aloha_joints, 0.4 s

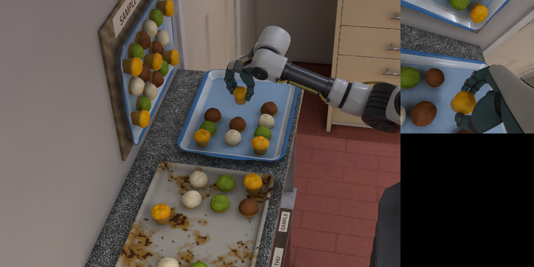R joints 25 38 80 18 -73 29, 524 -550 84, 0 -1 -100, 81 -58 0, 36, tips 15 21 124, 24 71 125, 6 72 125, -10 42 59, -22 41 54. Torso joints 394. Base. Camera 237 817 1112, 22 -73 -64, -97 -24 -6
[0.435, 0.671, 1.395, 0.314, -1.279, 0.509, 0.37, 0.015, 0.021, 0.124, 0.024, 0.071, 0.125, 0.006, 0.072, 0.125, -0.010, 0.042, 0.059, -0.022, 0.041, 0.054, 0.394, 0.000, 0.000, 0.000]

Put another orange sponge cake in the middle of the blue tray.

[0.420, 0.621, 1.299, 0.270, -1.170, 0.496, 0.22, 0.015, 0.026, 0.123, 0.024, 0.069, 0.125, 0.006, 0.070, 0.124, -0.011, 0.042, 0.059, -0.021, 0.040, 0.054, 0.394, 0.000, 0.000, 0.000]
